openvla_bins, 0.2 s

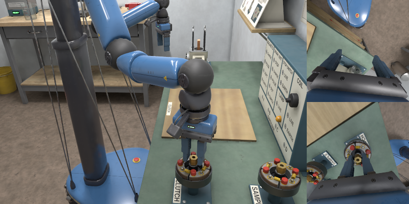R 103 139 690, 5 87 49, -90 -17 40, 27. L 53 -299 1444, 5 87 49, -30 -45 84, 94. Base. Camera 593, -5 -87 -48

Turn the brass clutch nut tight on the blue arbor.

128 128 128 126 94 110 73 128 128 128 128 128 128 255 128 128 128
